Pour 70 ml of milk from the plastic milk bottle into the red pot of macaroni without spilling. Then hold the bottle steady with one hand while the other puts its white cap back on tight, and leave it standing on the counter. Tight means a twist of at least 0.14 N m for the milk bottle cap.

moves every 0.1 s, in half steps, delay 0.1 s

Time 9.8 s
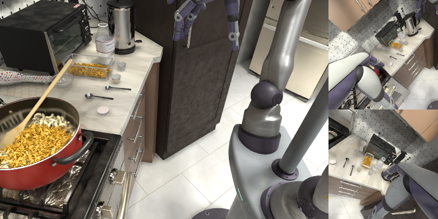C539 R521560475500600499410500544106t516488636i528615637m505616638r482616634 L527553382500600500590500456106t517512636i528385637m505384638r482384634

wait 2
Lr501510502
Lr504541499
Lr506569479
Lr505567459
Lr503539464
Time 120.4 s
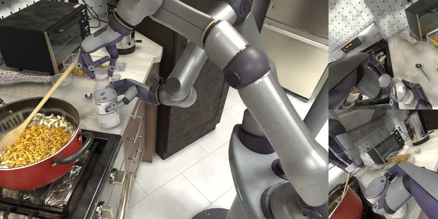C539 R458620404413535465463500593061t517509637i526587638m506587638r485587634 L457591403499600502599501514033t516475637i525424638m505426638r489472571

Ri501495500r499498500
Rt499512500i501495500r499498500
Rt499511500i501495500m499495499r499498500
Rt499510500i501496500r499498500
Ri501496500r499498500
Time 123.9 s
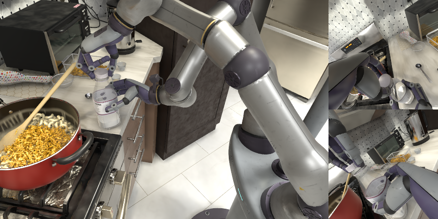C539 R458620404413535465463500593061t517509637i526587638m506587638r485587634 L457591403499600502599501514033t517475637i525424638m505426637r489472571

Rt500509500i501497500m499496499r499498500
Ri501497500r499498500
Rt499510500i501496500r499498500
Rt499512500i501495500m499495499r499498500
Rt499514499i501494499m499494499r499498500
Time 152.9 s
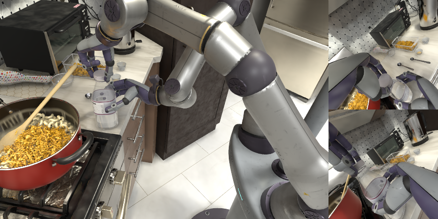C539 R458620404412535467464500593062t517508637i526587638m506586637r485584634 L457593403500600503585502447033t514474637i525423638m505425638r489472571

Rt499517499i501492500r499498500
Ri501492499r499498499 Lt496479494i500513497m501509497
Rt499515499i501493499r499498499
Rt499514499i501494499r499498500
Ri501494499m499496499r499499500
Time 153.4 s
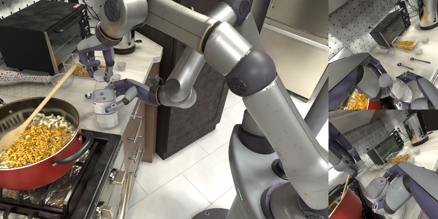C539 R458620404412535467464500593062t517508637i526587638m506586637r485584634 L457593403500600503585502447033t514474637i525423638m506425638r489472571

Ri501494499r499499500
Ri501494500r499499500
Ri501494500r499499500 Lt497479494i500513496
Ri501494500r499499500
Ri501494499r499499500
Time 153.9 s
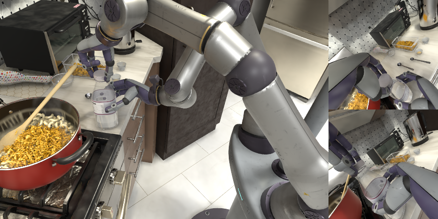C539 R458620404412535466464500593062t517508637i526588638m506586637r485584634 L457593403500600503585502447033t514474637i525424637m506426638r489472571

Ri501494499r499499500
Ri501494499r499499500
Ri501494500r499499500
Ri501493500r499499500 Lt498478494i500513497
Ri501493500r499498500
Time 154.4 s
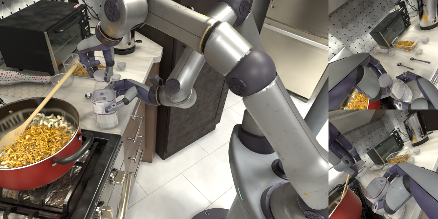C539 R458620404412535466464500593062t517508637i526588638m505586637r485584634 L457593403500600503585502447033t515474637i525424637m506426638r489472571

Ri501493499r499498500
Ri501493499r499498500
Ri501494499r499498500
Ri501494499r499498500
Ri501494500r499498500
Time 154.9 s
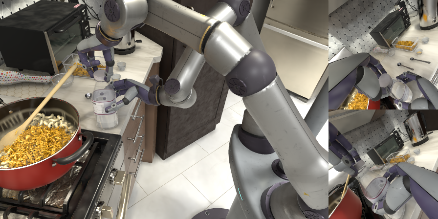C539 R458620404412535466464500593062t517508637i526587638m505586637r485584634 L457593403500600503585502447033t515474637i525423637m505426638r489472571

Ri501494500r499498500
Ri501494500r499498499
Ri501493499r499498499 Lt499478494i500513497
Ri501493499r499498500
Ri501494499r499499500
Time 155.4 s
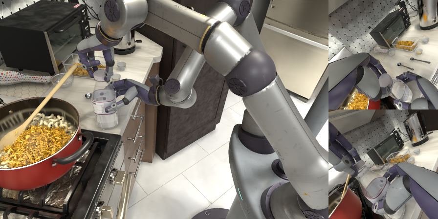C539 R458620404412535466464500593062t517508637i526587638m505586637r485584634 L457593403500600503585502447033t515474637i525423637m506426638r489472571

Ri501494500r499499500
Ri501494500r499499500
Ri501494500r499499500
Ri501493499r499499500
Ri501493499r499498500
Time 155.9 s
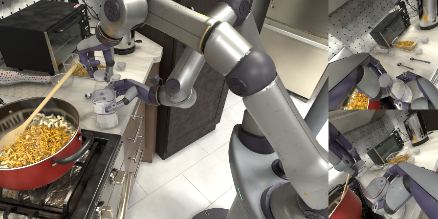C539 R458620404412535466464500593062t517508637i526588638m505587637r485584634 L457593403500600503585502447033t515474637i525423637m506426638r489472571

Ri501494499r499498500
Ri501494500r499498500
Ri501494500r499498500
Ri501494500r499498500
Ri501494499r499498499
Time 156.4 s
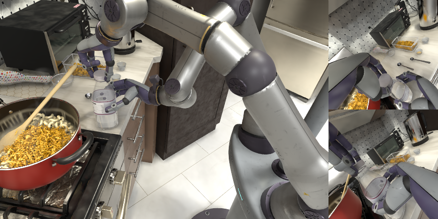C539 R458620404412535466464500593062t517508637i526588638m505586637r485584634 L457593403500600503584502447033t515474637i525423637m505426638r489472571

Ri501494499r499498499
Ri501494499r499498500
Ri501494500r499499500 Lt500478495i500513497
Ri501494500r499499500
Ri501494500r499499500
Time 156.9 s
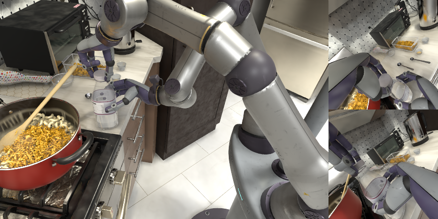C539 R458620404412535466464500593062t517508637i526588638m506587637r485584634 L457593403500600503584502446033t516474637i525423638m505426638r489472571

Ri501493499r499498500
Ri501493499r499498500
Ri501494499r499498500
Ri501494500r499498500
Ri501494500r499498500
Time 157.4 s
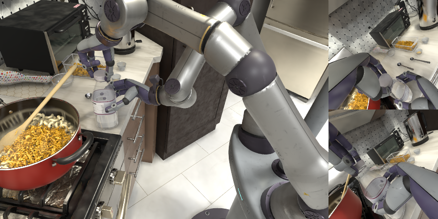C539 R458620404412535466464500593062t517508637i526588638m505587637r485584634 L457593403500600503584502446033t516474637i525423638m506426638r489472571

Ri501494500r499498499
Ri501493499r499498499
Rt499513499i501494499r499498500
Ri501494500m499496500r499499500
Ri501494500m499496500r499499500
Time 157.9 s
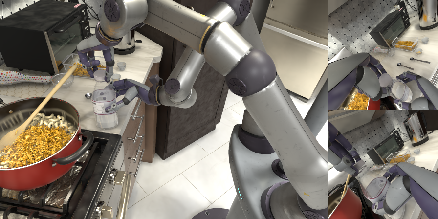C539 R458620404412535466464500593063t517508637i526588638m505587637r485584634 L457593403500600503584502446033t516474637i525423638m506426638r489472571

Ri501494500r499499500
Ri501494499m499496499r499499500
Rt500512500i501494500m499496499r499499500
Rt500511500i501495500m499496499r499499500
Ri501495500r499499500
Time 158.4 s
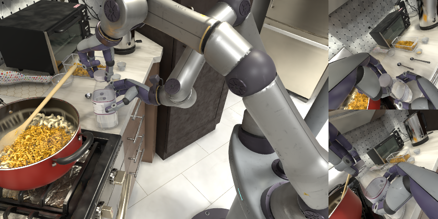C539 R458620404412535466464500593063t517508637i526588638m505587638r485585634 L457593403500600503584502446033t516474637i525423638m505426638r489472571

Rt500512499i501494499m499496499r499498500
Rt499514499i501493499m499495499r499498500
Rt500515499i501493499m499495499r499498500
Ri501493499m499495499r499498499
Rt500514499i501493499m499496499r499498499
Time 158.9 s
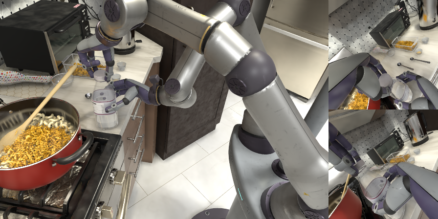C539 R458620404412535466464500593063t517508637i526588638m505587638r485584634 L457593403500600503584502446033t516474637i525423638m505426638r489472571

Rt500513500i501494500r499499500
Rt500512500i501494500r499499500
Ri501495500r499499500
Ri501494500r499499500
Rt500514499i501493499m499495499r499499500
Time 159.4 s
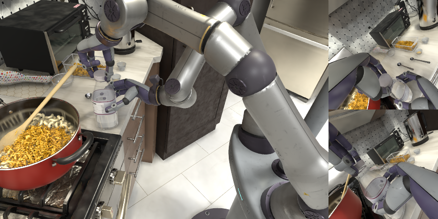C539 R458620404412535466464500593063t517508637i526588638m505587637r485584634 L457593403500600503584502446033t516474637i525423638m506426638r489472571

Rt500515499i501492499m499495499r499499500 Lt498478494
Ri501492499m499495499r499498500
Ri501493499m499495499r499498500
Ri501493499m499495499r499498500
Rt500514499i501494499m499496499r499498500
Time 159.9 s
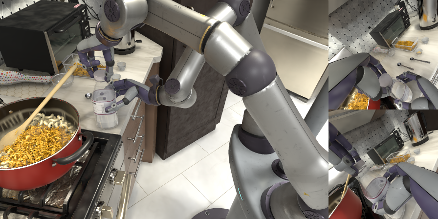C539 R458620404412535466464500593062t517508637i526588638m506587637r485584634 L457593403500600503584502446033t516474637i525423638m505426638r489472571

Rt500513499i501494500m499496499r499498500
Ri501494500m499496499r499498500
Ri501494500r499498500
Rt500512500i501494500m499496500r499498500
Ri501494500m499496500r499498499
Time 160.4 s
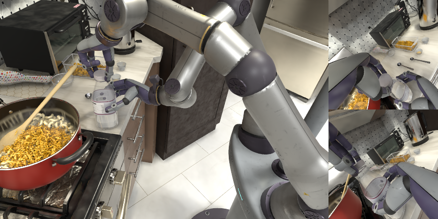C539 R458620404412535466464500593063t517508637i526588638m505587637r485584634 L457593403500600503584502446033t516474637i525423638m506426638r489472571

Rt500511500i501495500r499498499
Ri501495499m499496499r499499500
Rt500513499i501494499m499496499r499499500
Ri501494499m499496499r499499500
Rt500514499i501493500m499495499r499499500
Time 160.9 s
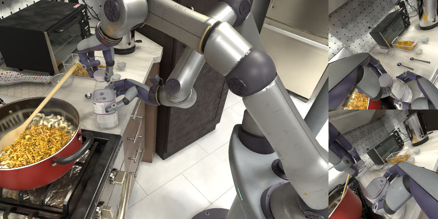C539 R458620404412535466464500593063t517508637i526588638m506587638r485584634 L457593403500600503584502446033t516474637i525423638m506426638r489472571

Ri501493500m499495499r499499500
Rt500513500i501494500m499496499r499499500
Ri501494499m499496499r499499500
Rt500512499i501495499m499496499r499499500
Ri501494499m499496499r499499500
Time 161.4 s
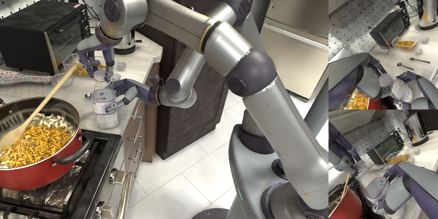C539 R458620404412535466464500593063t517508637i526588638m505587638r485585634 L457593403500600503584502446033t516474637i525423638m505426638r489472571

Rt500514499i501493499m499495499r499498500
Rt500513500i501493500m499495499r499498500
Rt500512500i501494500m499496499r499499500
Ri501495500m499496499r499499500
Ri501494500r499499500
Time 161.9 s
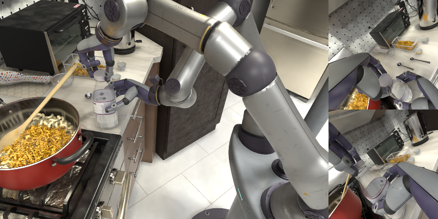C539 R458620404412535466464500593063t517508637i526588638m506587637r485584634 L457593403500600503584502446033t516474637i525423638m505426638r489472571

Rt500514499i501494499m499496499r499498500
Ri501493499m499495499r499498500
Ri501493499m499495499r499498499
Ri501493500r499498499
Rt500513500i501494500r499499500
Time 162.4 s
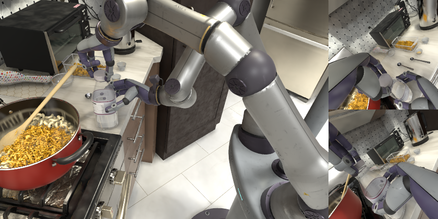C539 R458620404412535466464500593063t517508637i526588638m505587637r485584634 L457593403500600503584502446033t516474637i525423638m506426638r489472571

Rt500512500i501494500r499499500
Ri501494500m499496500r499499500
Ri501494499m499496499r499499500
Rt500514499i501494499m499495499r499499500
Ri501493499m499495499r499499500
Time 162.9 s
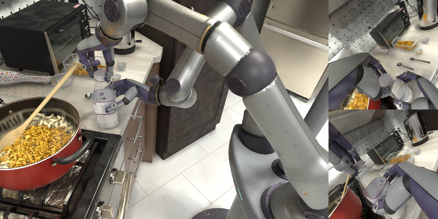C539 R458620404412535466464500593063t517508637i526588638m505587638r485584634 L457593403500600503584502446033t516474637i525423638m506426638r489472571

Ri501493499m499495499r499499500
Ri501493499m499495499r499499500
Ri501494500m499496499r499499500
Rt500513499i501494500m499496499r499499500
Rt500512500i501494500m499496499r499499500
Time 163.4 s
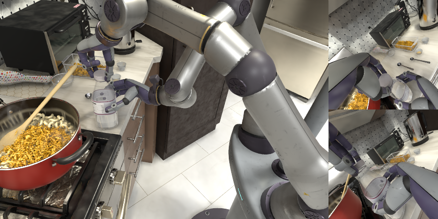C539 R458620404412535466464500593063t517508637i526588638m505587638r485585634 L457593403500600503584502446033t516474637i525423638m505426638r489472571

Ri501494500r499499500
Ri501494500r499499500
Rt500513499i501494499m499495499r499498500
Rt500515499i501493499m499495499r499498500 L500500500500500500500
Ri501493499m499495499r499498500
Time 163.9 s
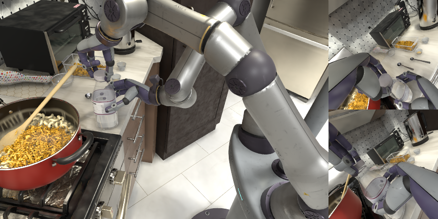C539 R458620404412535466464500593063t517508637i526588638m505587637r485584634 L457592403500600503585501447033t516474637i525423638m506426638r489472571

Ri501493499m499495499r499498500
Ri501493499m499495499r499498500
Ri501493499m499495499r499498499 L500500500500500500500
Ri501493500m499495499r499498499
Ri501493500m499495499r499498500
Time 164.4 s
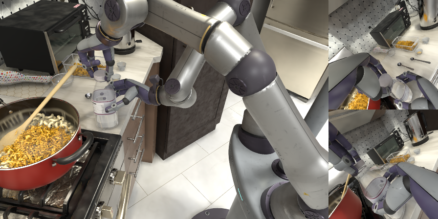C539 R458620404413535466464500593062t517508637i526588638m505587637r485584634 L457592403500600503585501447033t516474637i525423638m505425638r489472571

Ri501493500m499495499r499499500
Ri501493499m499495499r499499500 Lt497480495i500513497
Rt500513499i501494499m499496499r499499500 Lt499490498i500506499m500504499
Ri501494500r499499500 Lt501500500i500499500m500499500
Rt500512500i501494500r499499500 Lt500501500
